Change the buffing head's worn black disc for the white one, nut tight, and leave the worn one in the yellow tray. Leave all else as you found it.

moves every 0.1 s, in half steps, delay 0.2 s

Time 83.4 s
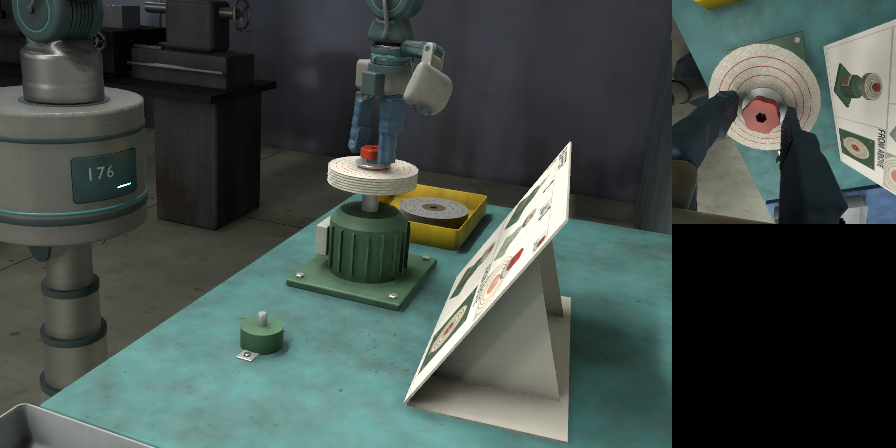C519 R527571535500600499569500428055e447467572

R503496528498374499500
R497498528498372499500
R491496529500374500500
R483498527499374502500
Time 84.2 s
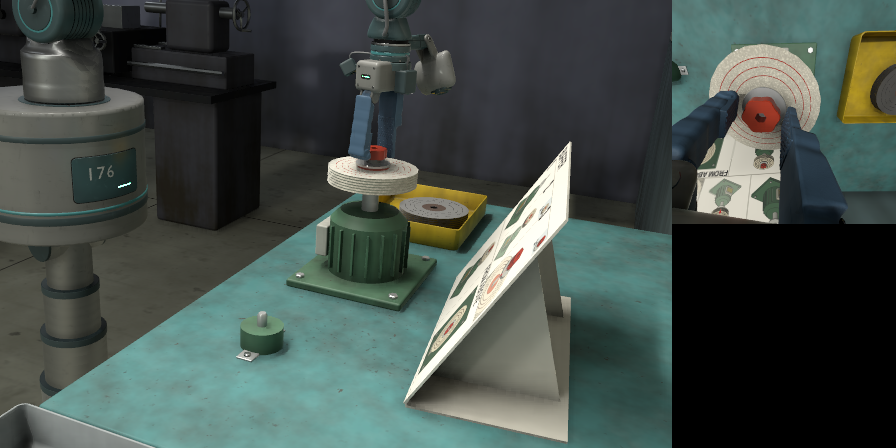C519 R526571545500600499557501582055e447463577

R469498500499374502500
R469496492499374502500
R470496488499374502500
R474498481499374502500
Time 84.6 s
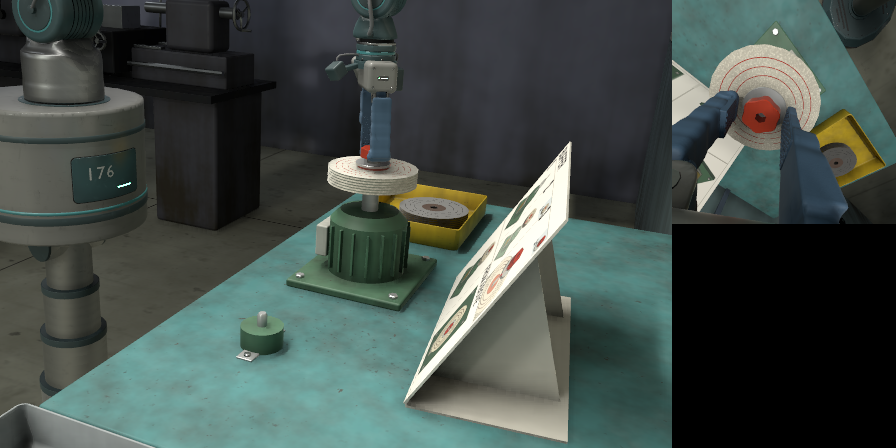C519 R520571546500600499473501596055e443459578

R477498476498374501500
R484496473498374501500
R491496473498374501500
R497496472498372501500
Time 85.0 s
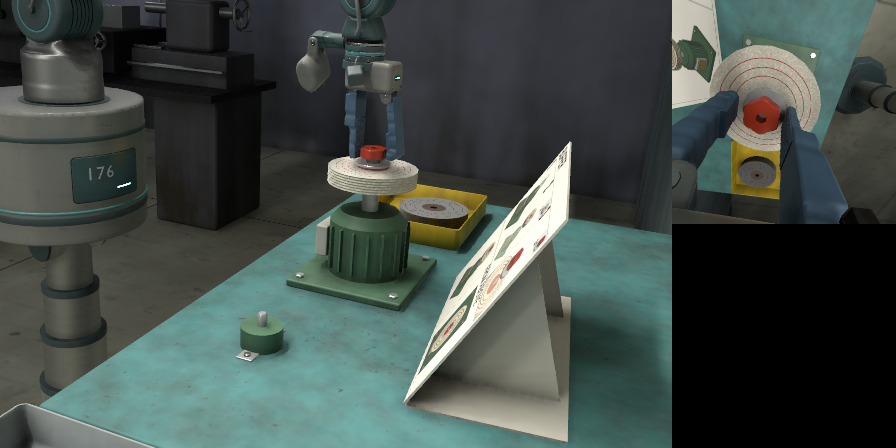C519 R516572542500600500408501540055e441457576

R501498473498378501500
R506498483499406502500
R510498492500438500460
R506498500500470500460
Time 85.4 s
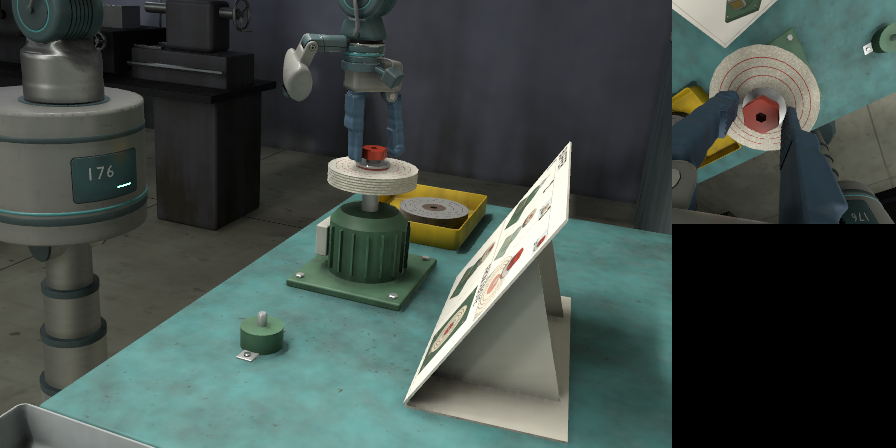C519 R516571537500600500410500457055e441458573

R502496501498490499460
hold
R496496501500500500460
R496496501500500500490
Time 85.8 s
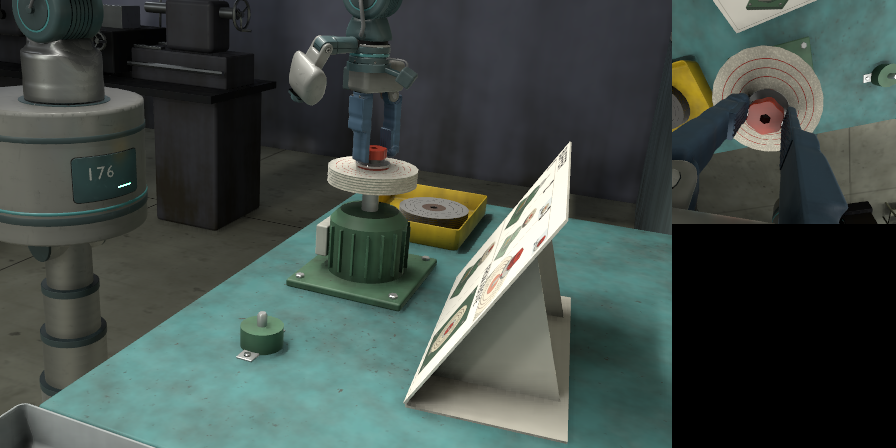C519 R518571536500600500420500440044e442460573

R496496501500504500490
R493496504501524498490
R492498508501550498500
R492498514501584498500
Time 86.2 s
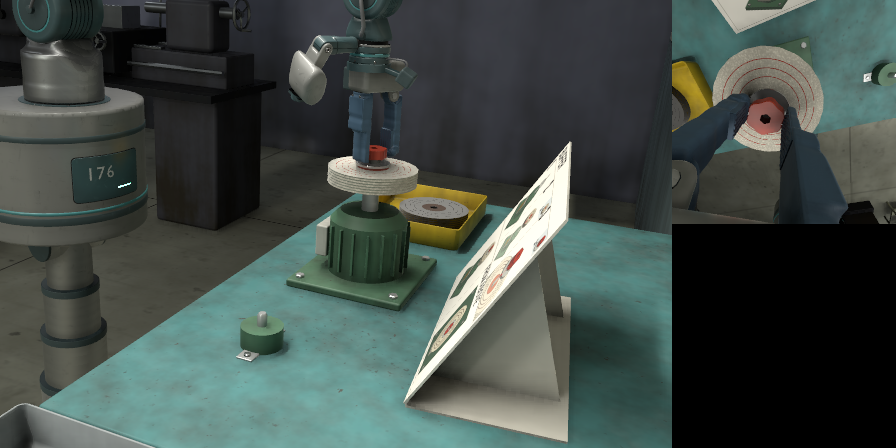C519 R518571537500600500419500442043e442460573

R493498521502610499500
R496498524502622499500
R500498523503624497500
R507498522503624497500
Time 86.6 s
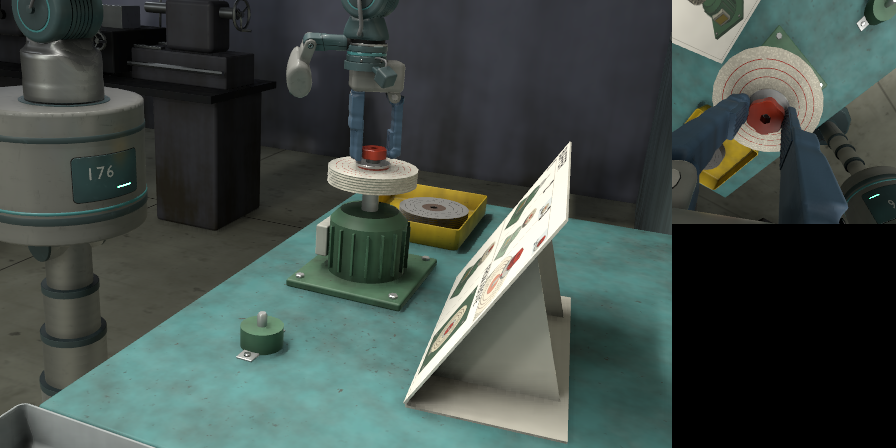C519 R517571540499600499400499500043e442458575

R511498520503624495500
R514498516502624494500
R517496513502626494500
R519496507501626496500
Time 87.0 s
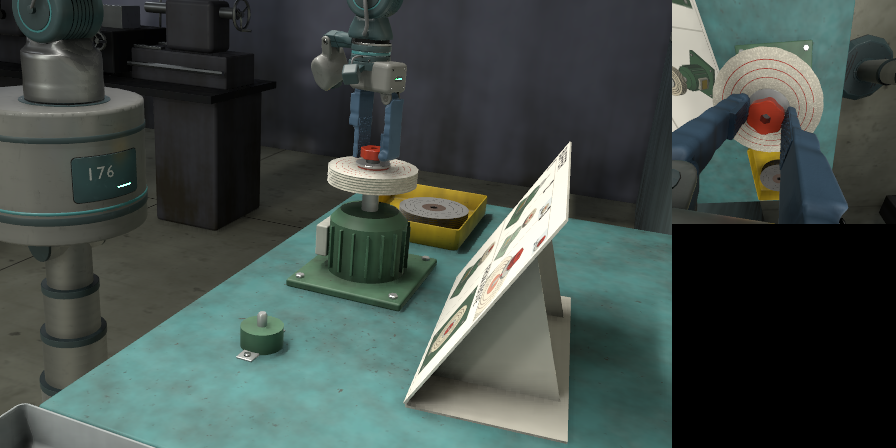C519 R518571544499600499435500576043e443458576

R520496503501624496500
R519496497501624496500
R519496492499624496500
R516496488499626496500
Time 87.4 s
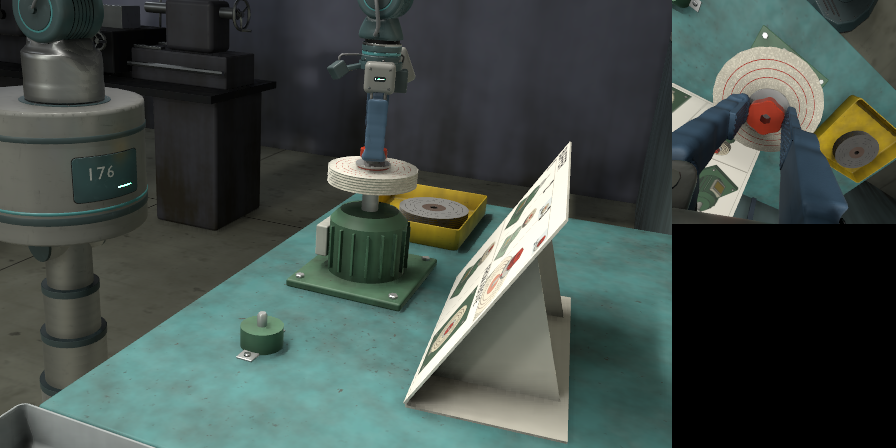C519 R523572545499600500517500599043e445461577

R515496483499626496500
R509496480501624496500
R506496479501624496500
R500496477499624496500
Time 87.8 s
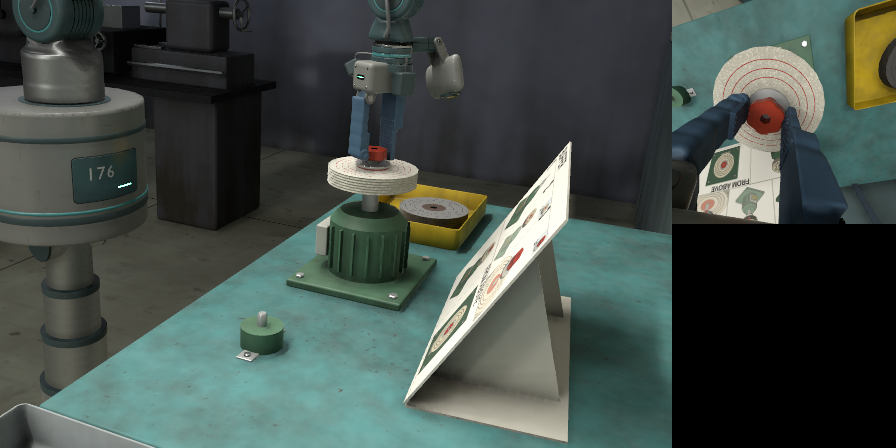C519 R527572542499600500587501550043e447464576

R496496476499626496500
R489496479499626496500
R485496479499624496500
R482496483499624498500
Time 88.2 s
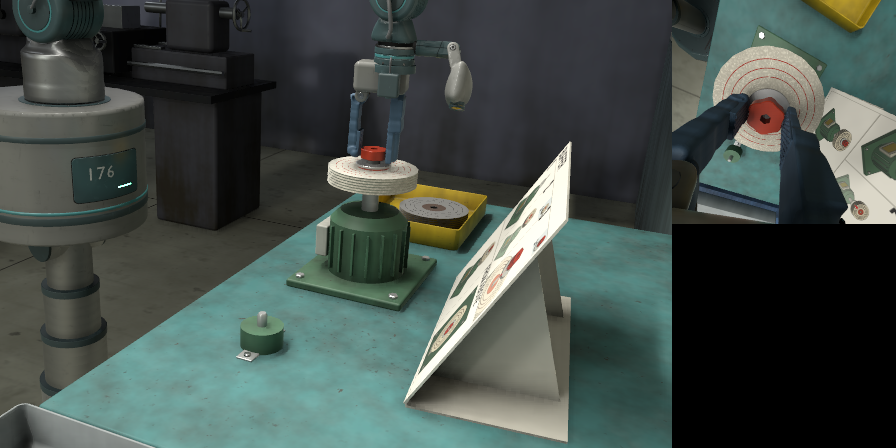C519 R527572538499600500594501466043e448467573

R479498486499620498500
R480498491498600499500
R483498495500574500500
R488498497500540500500
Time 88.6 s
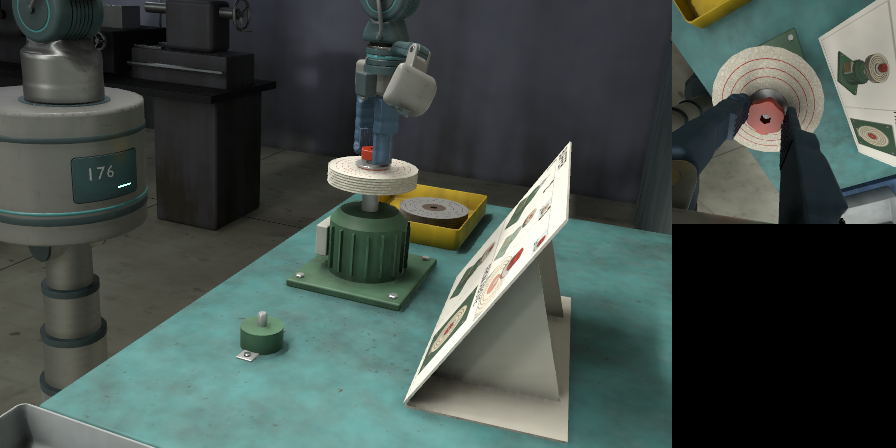C519 R524572535501600500536500407043e446465572

R494498498500516500500
hold
hold
R496496499500500500514
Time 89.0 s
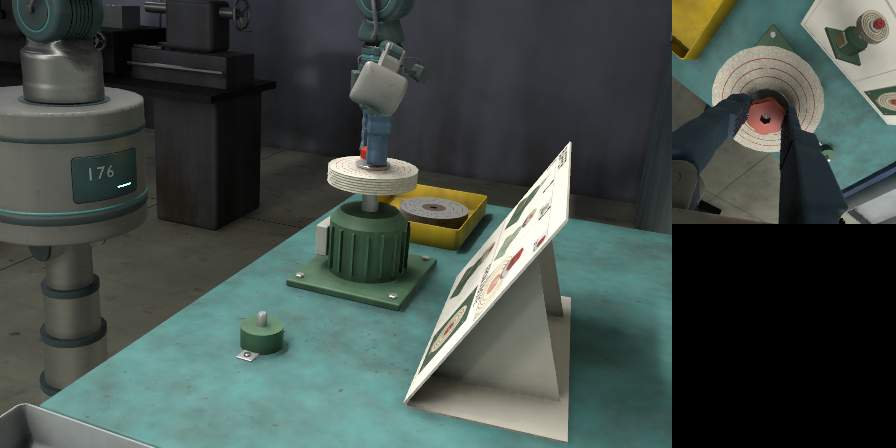C519 R523572534501600500512500401043e445464571

R496496499500500500512
hold
hold
R498498501500496500500
R502498499498474499500
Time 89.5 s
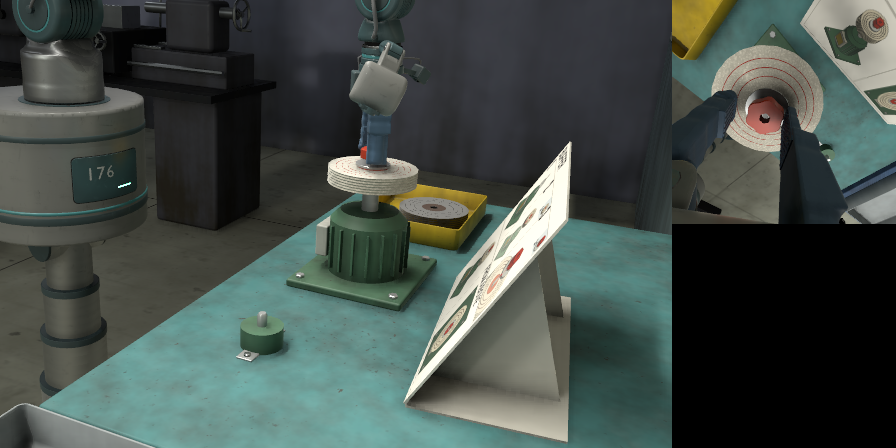C519 R523572534501600500512500401057e445464571

R509498498498448501500
R516496502499414502500
R520496509499390502500
R520498518500376500500
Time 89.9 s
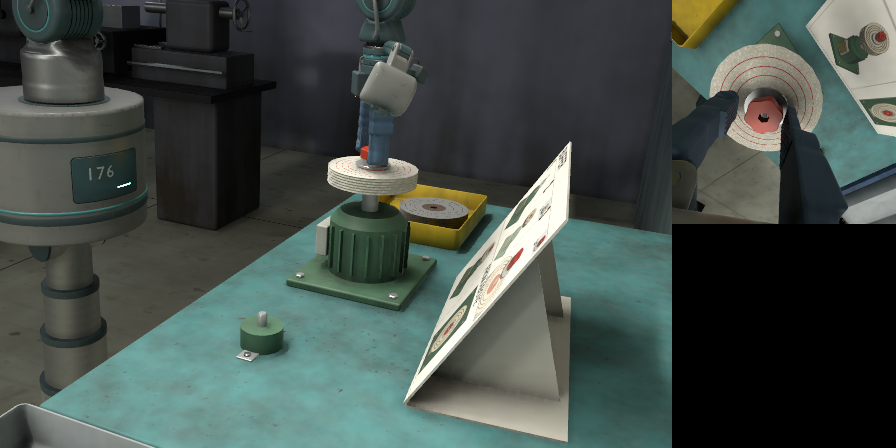C519 R524572534500600499528499404055e446465571

R514498524498374499500
R509496527498374499500
R503496528498374499500
R497496528500374500500
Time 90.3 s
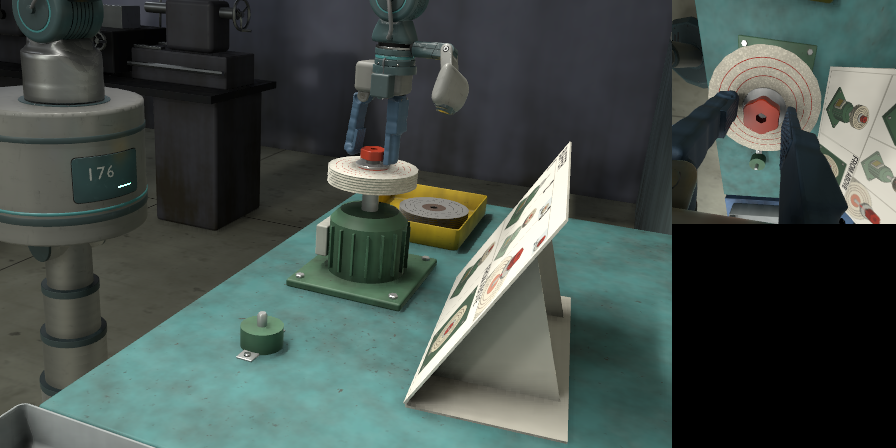C519 R528572537500600500589500455055e448468573

R489498526500374500500
R483498525499374502500
R477498523499374502500
R475496518499374502500
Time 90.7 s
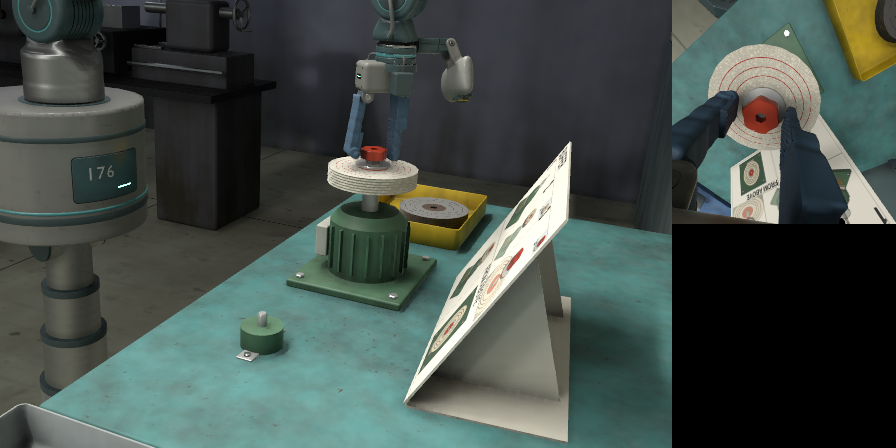C519 R528572542500600499592500540055e448465576

R470498513500374500500
R469496507500374500500
R467496500499374502500
R469496492499374502500
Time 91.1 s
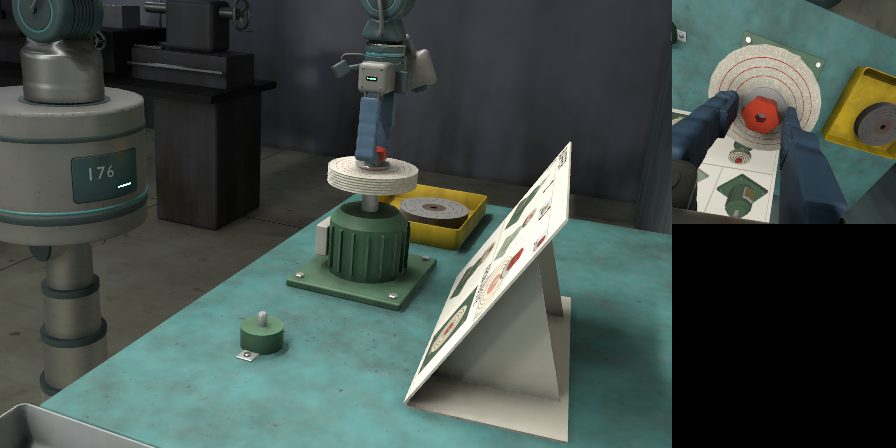C519 R524572546501600499527501596055e445461578

R471498486498374501500
R474498481498374501500
R477498477498372501500
R484496475499372502500
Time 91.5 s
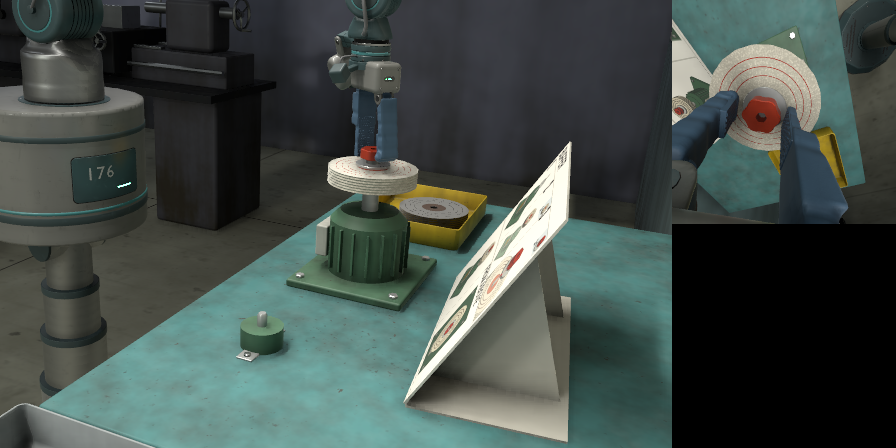C519 R518572545501600500443501582055e442457577

R491496473498374501500
R497496472498374501500
R503498474498380501500
R506498483498406501500
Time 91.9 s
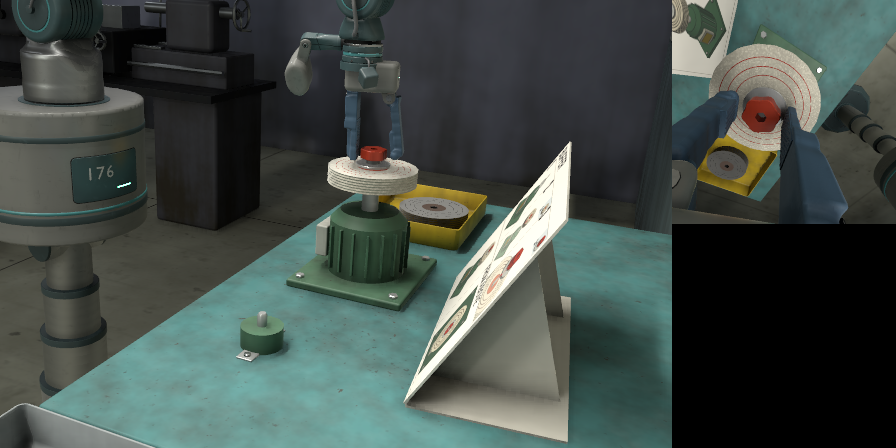C519 R515572540501600500400501508055e441457575

R510498492498438499460
R506496500498470499460
R502496501500490500460
R496496499500498500460
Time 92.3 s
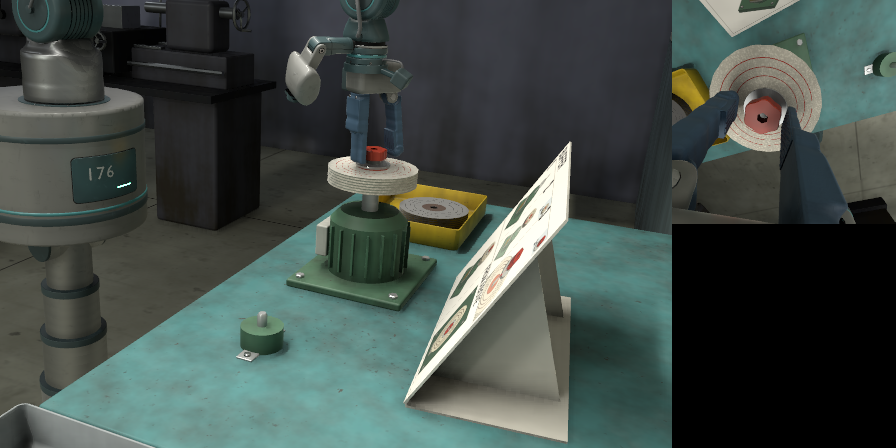C519 R517572536500600500417500444055e442459573

R496496501500504500490
R493496504500526500490
R492498508500552500490
R492498514501584498500
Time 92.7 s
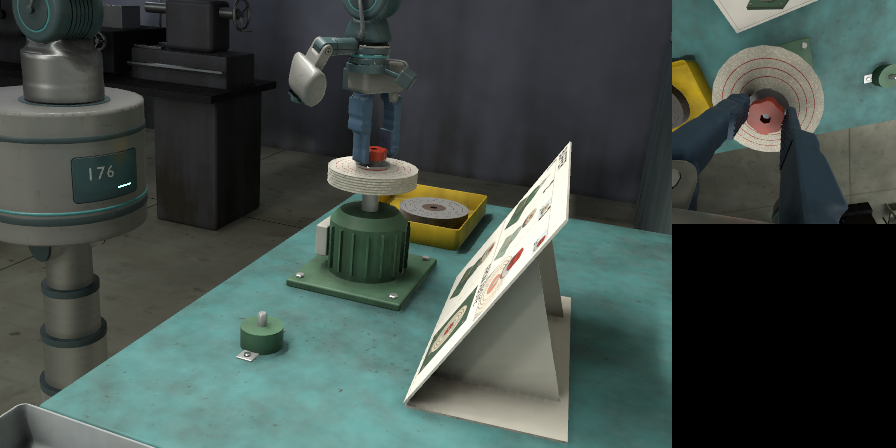C519 R518572537500600500420500440043e442460573

R493498521501608498500
R496498522502622499500
R500498523503624497500
R507498522503624497500
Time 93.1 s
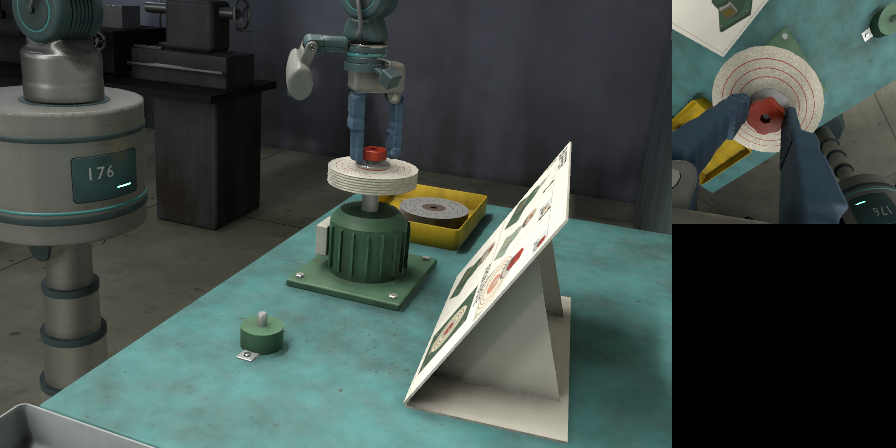C519 R517572539500600499401500489043e442458575

R510498519503626497500
R514498516503626495500
R517498513503624495500
R519498507502624494500
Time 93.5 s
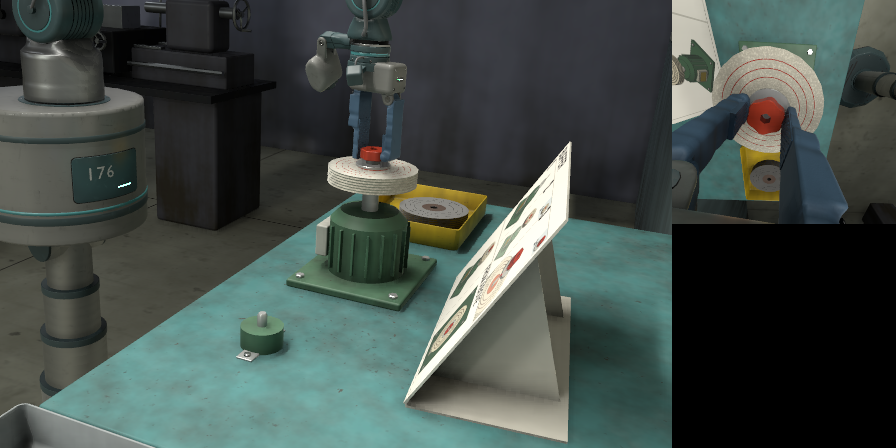C519 R518572543499600499428500569043e443459577

R520498503501624496500
R519496497501626496500
R519496492501624496500
R516496488501624496500
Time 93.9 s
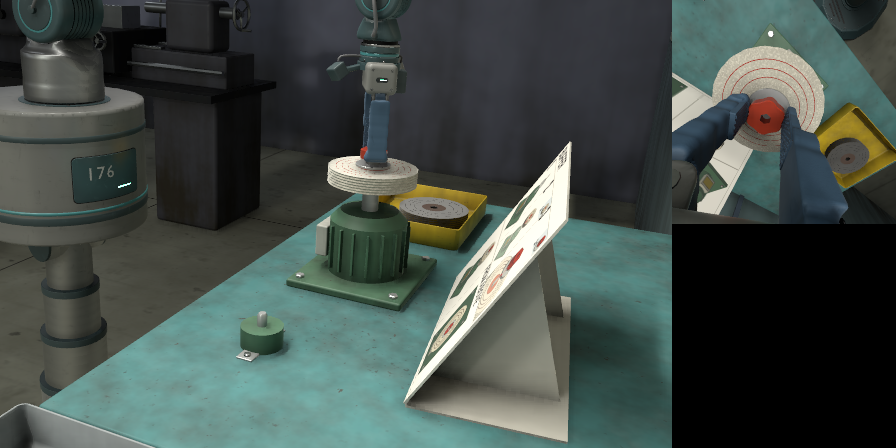C519 R522572545499600500506500600043e445461577

R512496485501624496500
R509496480501626496500
R506496479501626496500
R500496477501626496500
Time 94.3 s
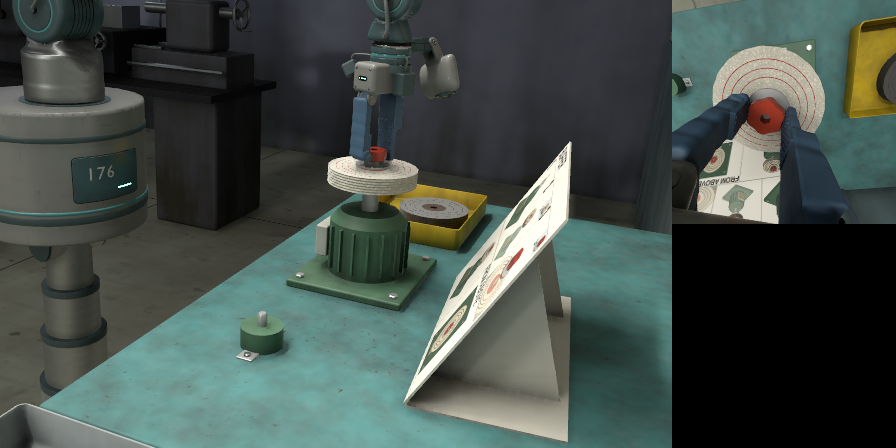C519 R526572543499600500580501560043e447464576

R495496478499624496500
R489496479499624496500
R485496479499624496500
R482498483499626498500
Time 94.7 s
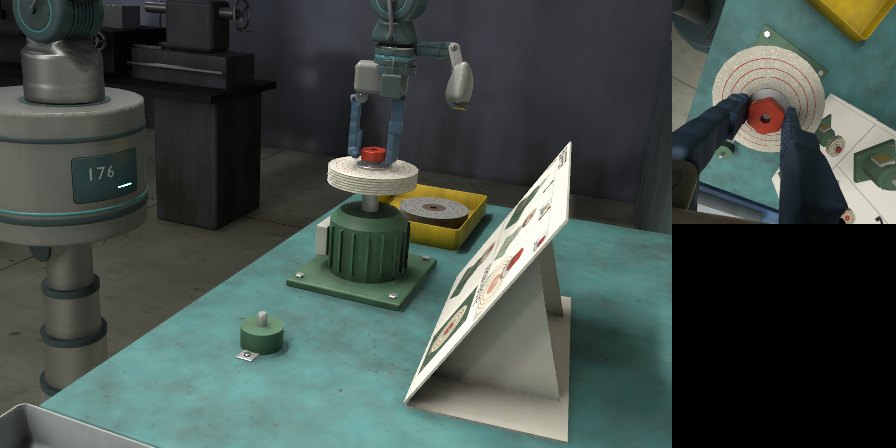C519 R527572538499600501597501476043e448467573

R479498486499622498500
R480498491498600499500
R485498496498574499500
R490498497499540502500
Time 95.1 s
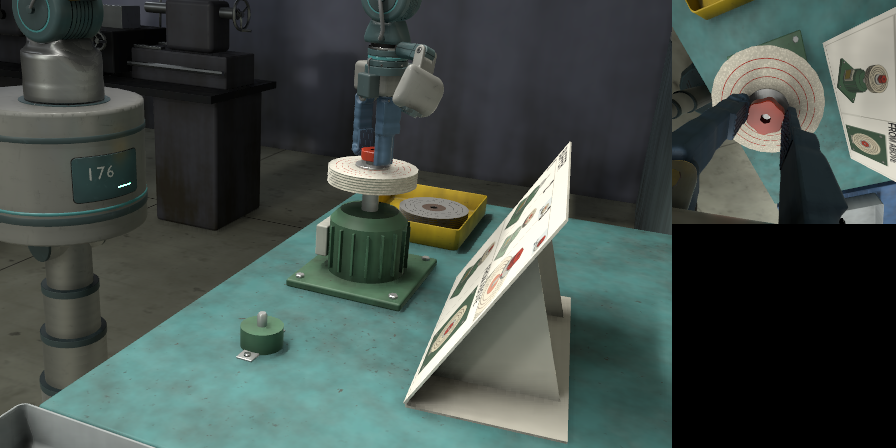C519 R524572535500600501545500411043e446466571

hold
hold
hold
R496498499498500499514
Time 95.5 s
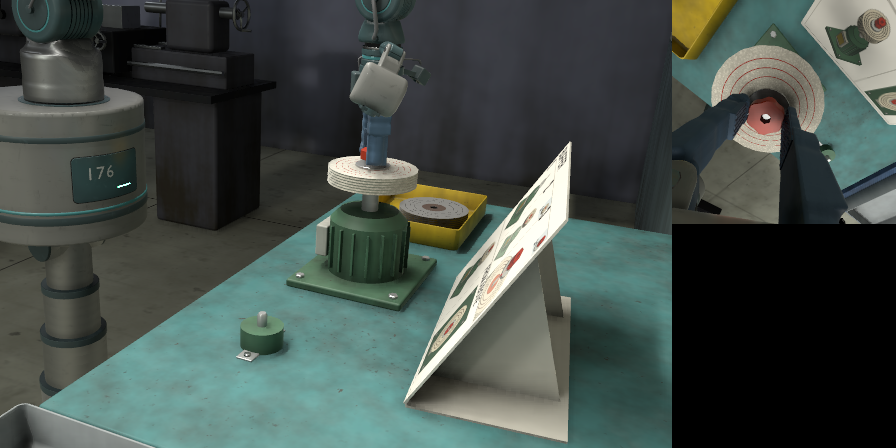C519 R523572534500600500512500401043e445465571

R496498499498500499512
hold
hold
R498496501
hold
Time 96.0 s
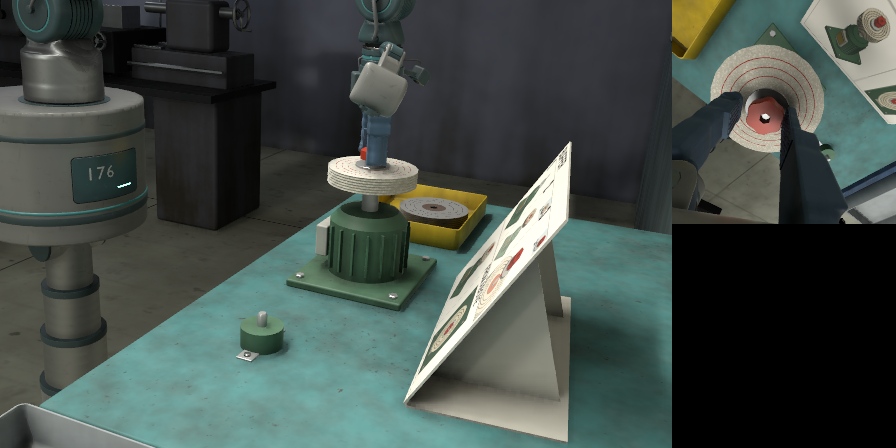C519 R523572534500600500512500401055e445464571

R500496500500486500500
R505496497500464500500
R513498499500432500500
R519498505500400500500
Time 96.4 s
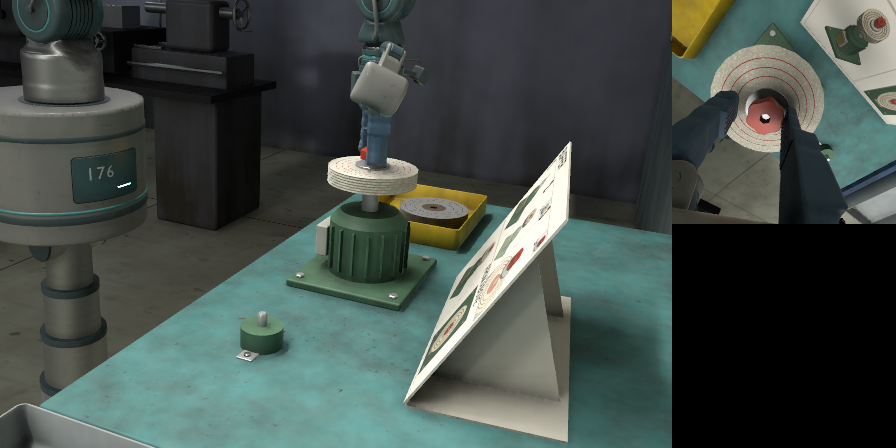C519 R523572534500600499515499401055e445464572

R521498514500380500500
R517496521498374499500
R512496526498374499500
R505496528498374499500
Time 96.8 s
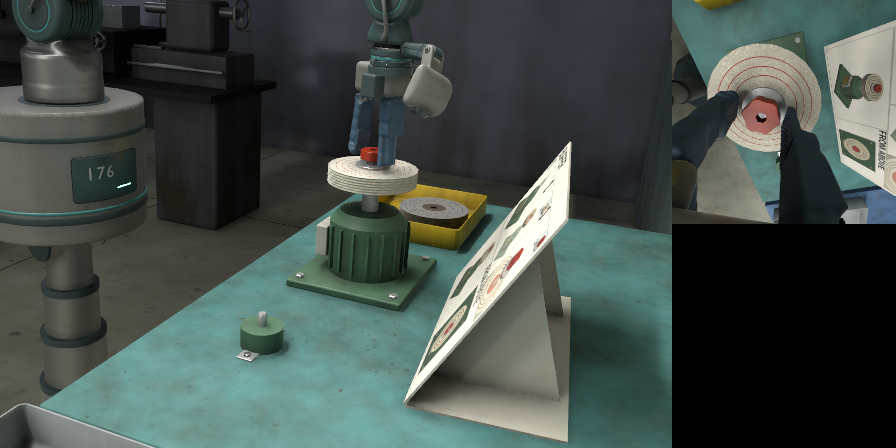C519 R527572535500600500570500428055e447467572

R499498529500374500500
R493496527500374500500
R487498526499374502500
R481498524498374501500
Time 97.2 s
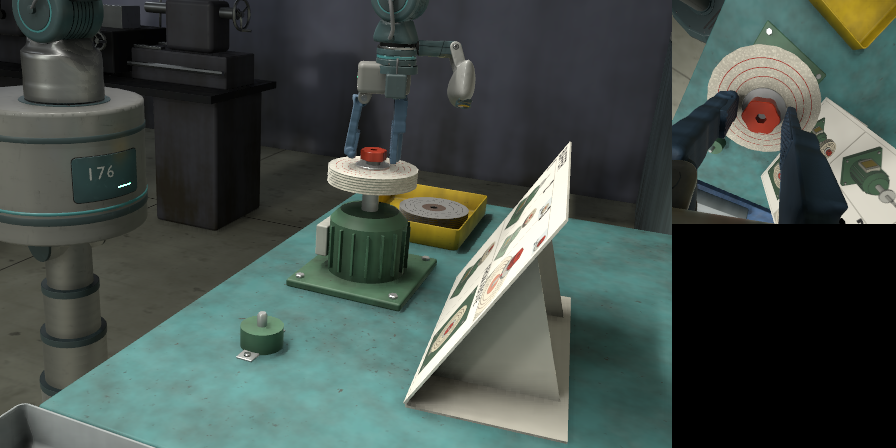C519 R529572540500600500600500508055e448467574

R476498521499374502500
R471496515500374500500
R469496508500374500500
R468496502499374502500
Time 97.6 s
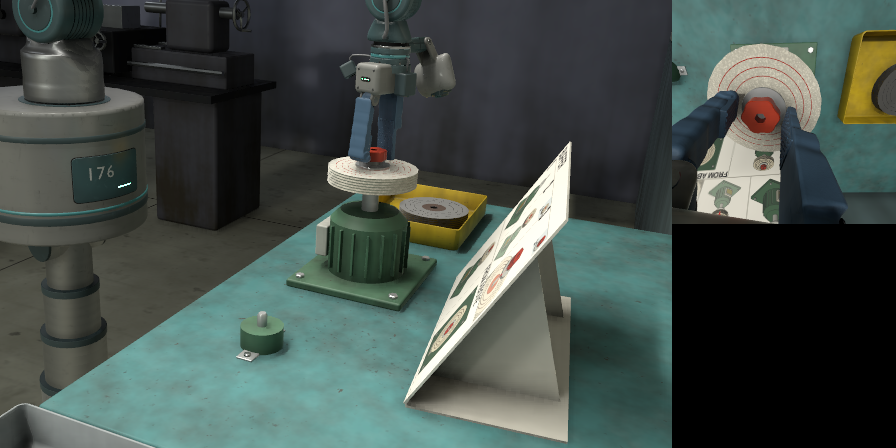C519 R526572545500600499557501582055e447463577

R468496496499374502500
R470498490499374502500
R471498484498374501500
R476498479498372501500
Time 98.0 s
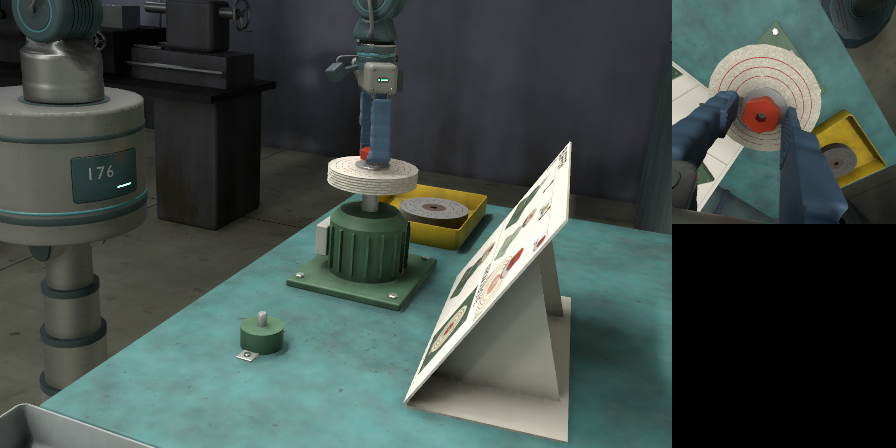C519 R520572546500600500473500596055e443459578

R481496477498372501500
R488496474499374502500
R493496471498374501500
R499498471498374501500
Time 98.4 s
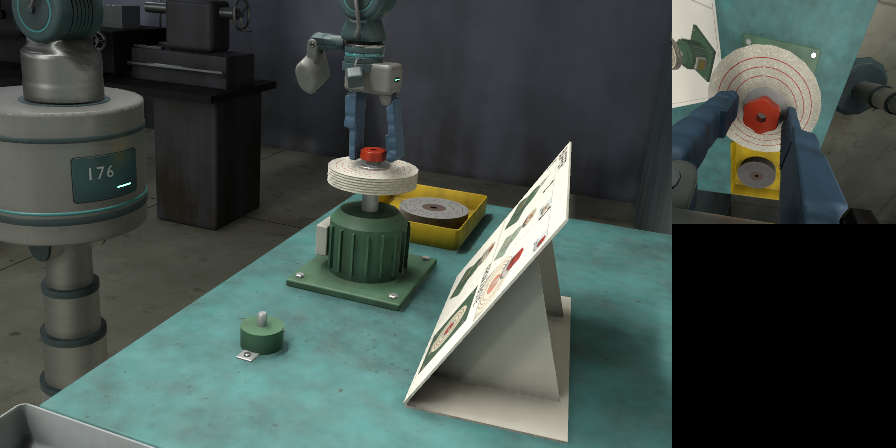C519 R516572542501600500408501539055e441457576

R504498476498390501500
R509498488498422501500
R509498496500456500460
R504496501500482500460
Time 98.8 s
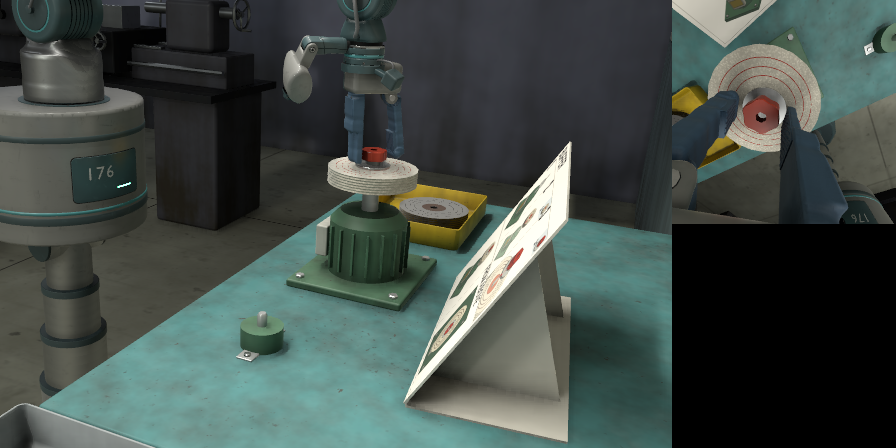C519 R516572537500600500410500457055e441459573

R498496501500496500460
hold
R496498501500500500460
R496498501500500500490
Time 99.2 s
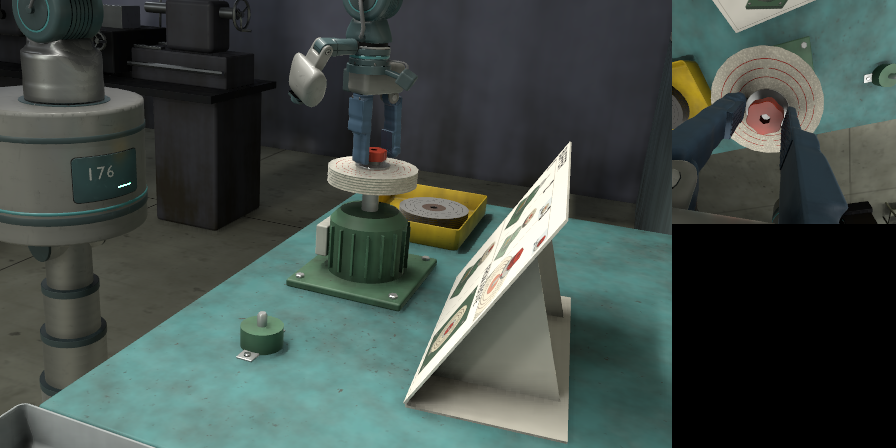C519 R518572536500600500420500440044e442460573

R495498503500512500490
R492498506501534498490
R491498512501564498500
R492498516501592498500
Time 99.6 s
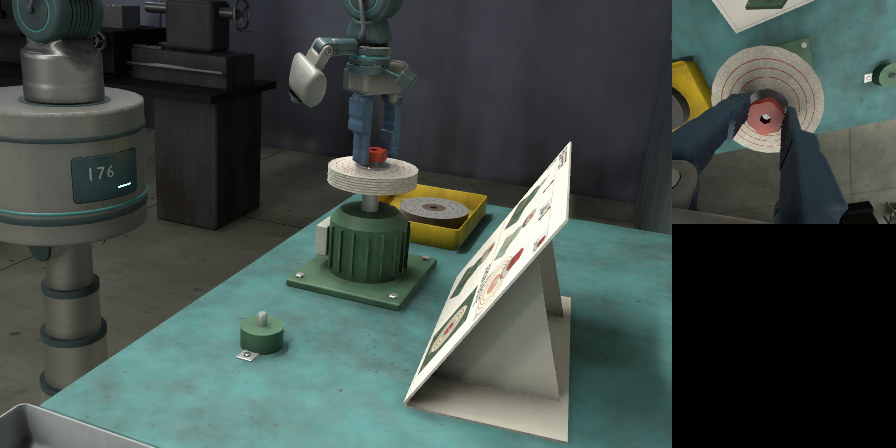C519 R518572537500600500419500442043e442460573

R493498521502610499500
R498498522502616499500
R503498521503616497500
R507498520503616497500
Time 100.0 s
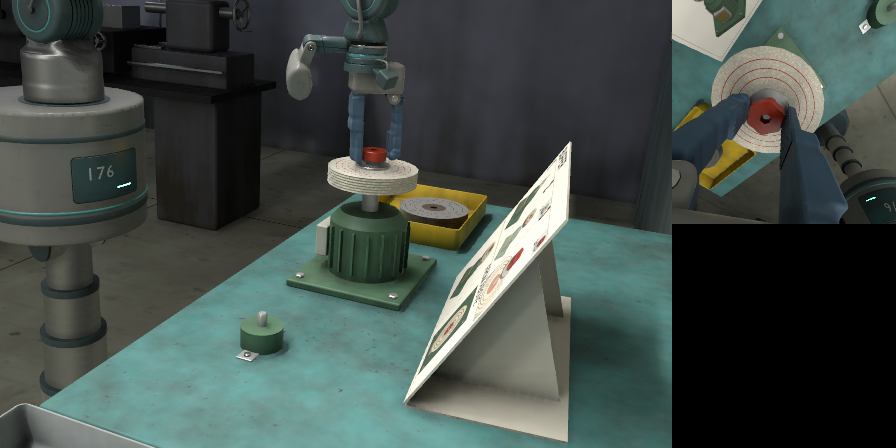C519 R517572539500600499400500496043e442458575

R510498519503618497500
R514498516502618494500
R515498512502616494500
R519498507502616494500
